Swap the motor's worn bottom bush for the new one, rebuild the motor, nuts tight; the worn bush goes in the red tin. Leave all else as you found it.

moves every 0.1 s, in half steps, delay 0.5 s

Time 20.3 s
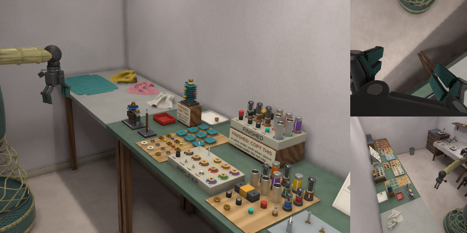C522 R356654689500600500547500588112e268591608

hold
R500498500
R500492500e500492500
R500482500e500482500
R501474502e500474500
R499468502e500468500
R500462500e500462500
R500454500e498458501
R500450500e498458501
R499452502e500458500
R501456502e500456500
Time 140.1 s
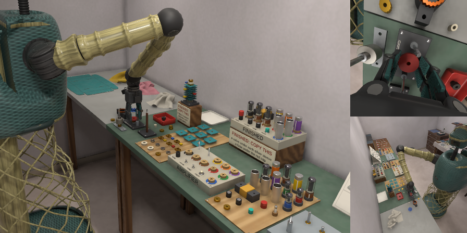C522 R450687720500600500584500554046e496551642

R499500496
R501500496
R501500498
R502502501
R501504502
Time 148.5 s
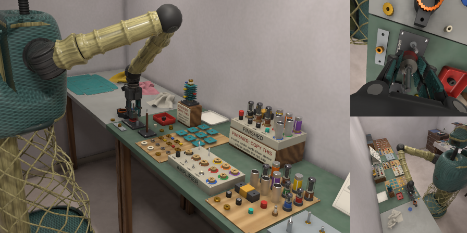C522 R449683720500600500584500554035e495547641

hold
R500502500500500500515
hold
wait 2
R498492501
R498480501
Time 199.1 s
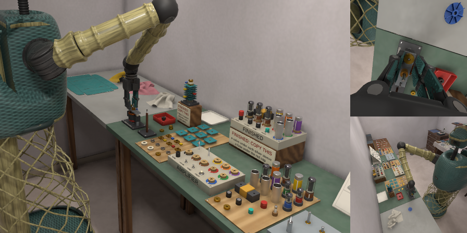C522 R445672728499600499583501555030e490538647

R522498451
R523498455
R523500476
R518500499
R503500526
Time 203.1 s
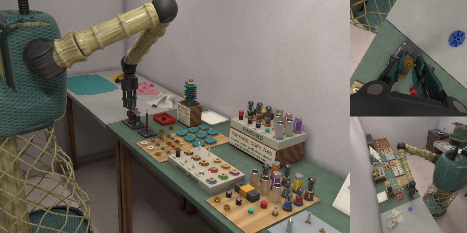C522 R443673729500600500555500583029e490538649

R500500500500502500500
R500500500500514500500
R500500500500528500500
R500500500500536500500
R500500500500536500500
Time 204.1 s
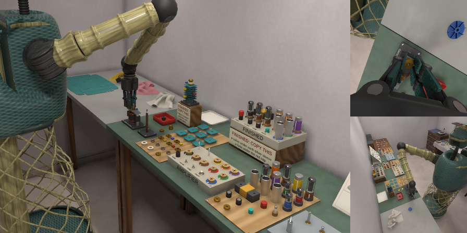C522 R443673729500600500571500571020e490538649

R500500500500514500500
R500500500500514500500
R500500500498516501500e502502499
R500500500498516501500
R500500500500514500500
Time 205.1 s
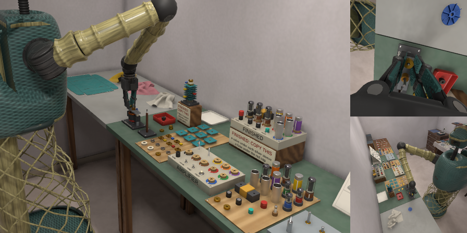C522 R443673729500600500587500549020e489537650

hold
R500500500500498500511
hold
hold
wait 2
R498490501
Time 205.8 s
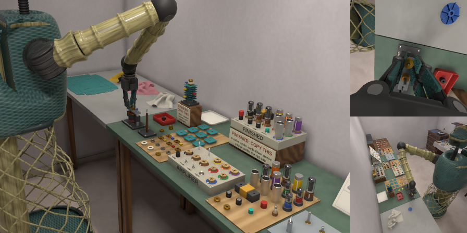C522 R443673729500600500587500548020e489537650

R498478501
R504454499
R509432494
R530434480
R557454458500498500505
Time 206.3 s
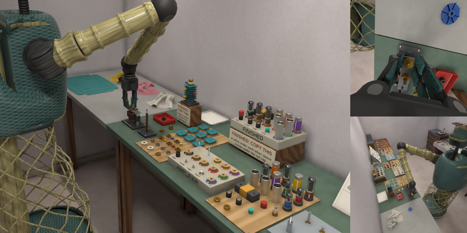C522 R443673729500600500587500549031e489537650

R577476447500496500500
R586492441498496501500
R586500441498496501500
R586500443499496498500
R586500443499496498500
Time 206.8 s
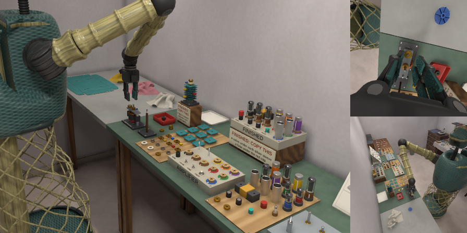C522 R446660727500600500587500549031e487530640

R586502441499494498500
R577522447
R565548456
R542576472498498499500
R516594490
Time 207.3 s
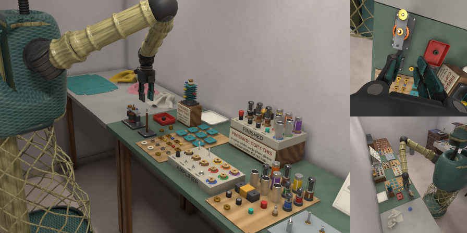C522 R469657711500600500585500552036e489533612

R502596499
R496588501e523548531
R496568499e518540520
R498544499502500499500e510526514
R500520500
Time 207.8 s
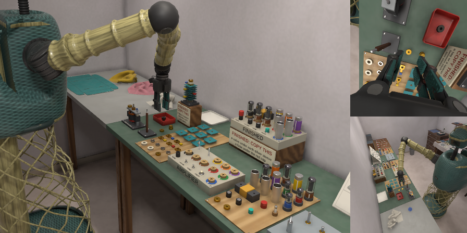C522 R488664698500600500584500555036e491541598

R499506502
hold
hold
R498510501
R499522502
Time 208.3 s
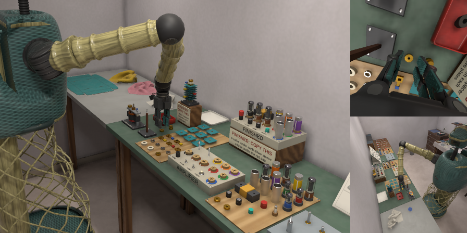C522 R489687697500600500583500555036e496552606

R499528502
R498526501
R498516501
hold
hold
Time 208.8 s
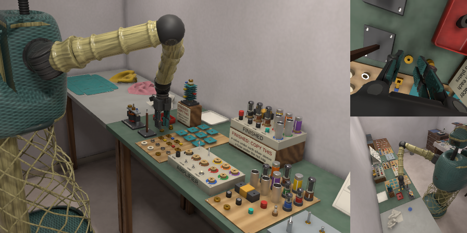C522 R489689698500600500583500556036e497553607

R500500500500500500476
hold
hold
hold
hold
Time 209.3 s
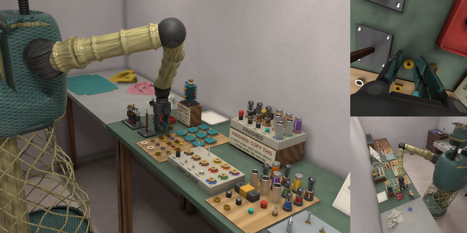C522 R488694698500600500583500556036e498556609

hold
R498488501
R498472501
R499446502
R493428504
R474424511498492501500
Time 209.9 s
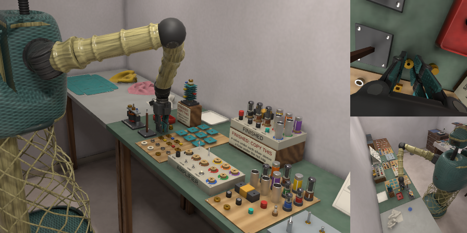C522 R489695698500600500583500556020e498556609

R454430520498484501500
R433446528500476500500
R418458534500470500500
R410464536501470502500
R413466537501470502500
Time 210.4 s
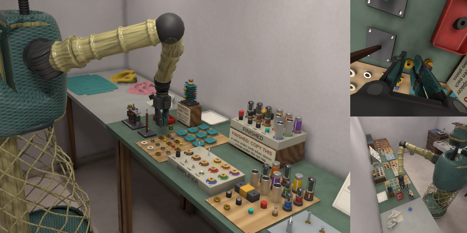C522 R488684698500600500583499556020e495550605

R424474532501472502500
R437484527501478502500
R461502516500486500500
R483516506e507514519
R496514501501500502500e507516504
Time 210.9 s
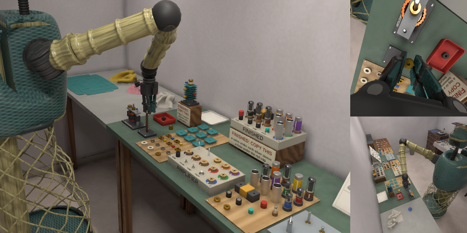C522 R469670706501600500568500573020e493540612

Re502506499
hold
hold
hold
R500504500
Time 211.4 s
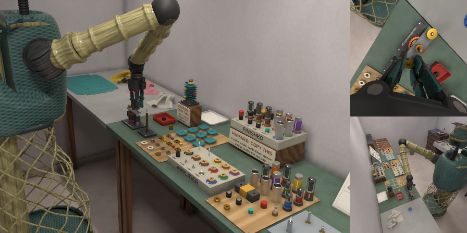C522 R455667711501600500555500584020e492537623

R500506500
R500506500
R498506501
R498508501
R501508502
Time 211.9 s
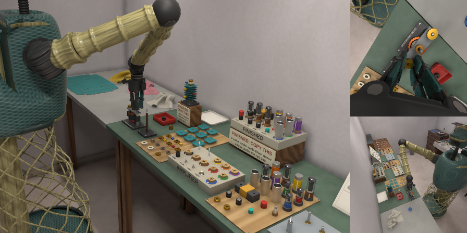C522 R455668711500600500555500583020e492538623

R501508502
R500508500
R498506501
hold
hold
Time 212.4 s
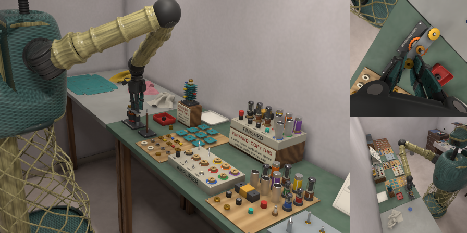C522 R455670711500600500555500583020e493539624

R501500502500530500500
R501500502500560500500
R501500502500568500500
R501500502498570501500
R501500502498570501500e501502502
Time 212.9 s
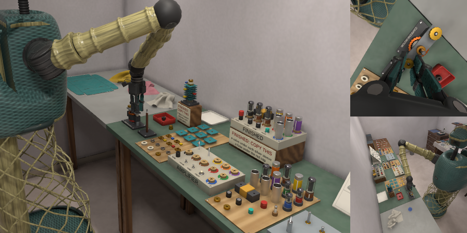C522 R455672711500600500555500583020e493540625

R501500502500566500500
R501500502500542500500
R501500502500514500510
hold
hold
